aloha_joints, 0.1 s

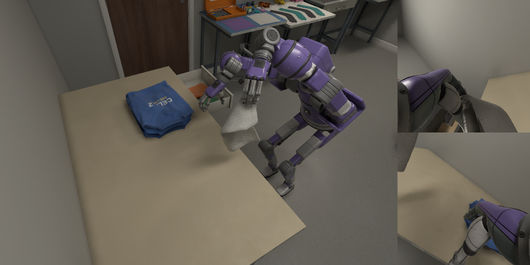R joints 131 48 -67 106 68 -93 53, 592 -179 933, 0 0 -100, 100 0 0, 96, tips 15 -12 123, 21 102 125, 4 106 125, -12 107 121. L joints 170 4 -91 48 55 -105 67, 658 116 1208, 32 29 -90, -67 -61 -43, 1, tips 17 -39 123, 20 -57 126, 4 -54 124, -13 -50 122. Torso joints 220. Base. Camera 1107 576 1697, -34 -59 -73, -88 48 2
[2.963, 0.072, -1.594, 0.836, 0.965, -1.834, 1.165, 0.01, 0.017, -0.039, 0.123, 0.020, -0.057, 0.126, 0.004, -0.054, 0.124, -0.013, -0.050, 0.122, 2.288, 0.841, -1.166, 1.852, 1.178, -1.615, 0.925, 1.00, 0.015, -0.012, 0.123, 0.021, 0.102, 0.125, 0.004, 0.106, 0.125, -0.012, 0.107, 0.121, 0.220, 0.000, 0.000, 0.000]

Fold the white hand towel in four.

[2.963, 0.071, -1.593, 0.836, 0.965, -1.834, 1.165, 0.00, 0.018, -0.057, 0.116, 0.020, -0.044, 0.120, 0.004, -0.050, 0.123, -0.013, -0.050, 0.122, 2.288, 0.841, -1.166, 1.852, 1.178, -1.615, 0.925, 1.00, 0.015, -0.012, 0.123, 0.021, 0.106, 0.124, 0.004, 0.107, 0.125, -0.012, 0.106, 0.122, 0.220, 0.000, 0.000, 0.000]
